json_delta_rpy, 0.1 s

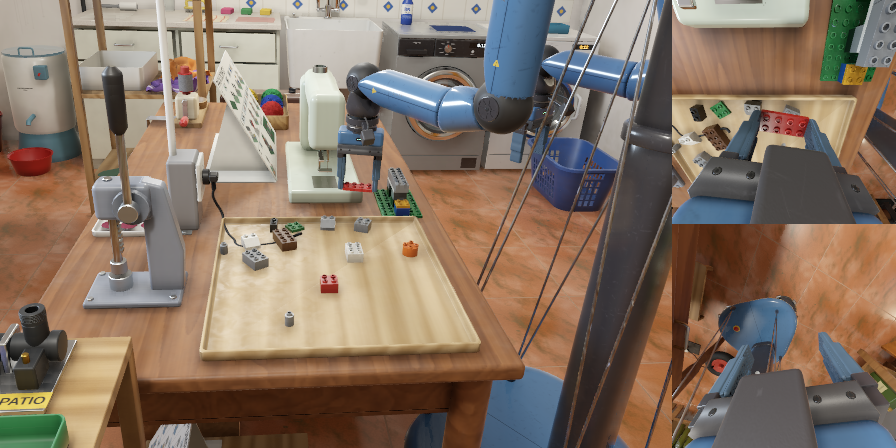R 253 -222 882, 0 0 -100, 0 -100 0, 94. L 399 226 863, 0 1 -100, -75 -67 -1, 63. Base. Camera -458 1115 1353, 65 -63 -43, -68 -73 4

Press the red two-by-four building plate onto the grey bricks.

{"left": {"position": {"x": 5.9, "y": -26.7, "z": 2.7}, "rotation": {"roll": 0.0, "pitch": 0.0, "yaw": 1.4}, "grip": 0.55}}
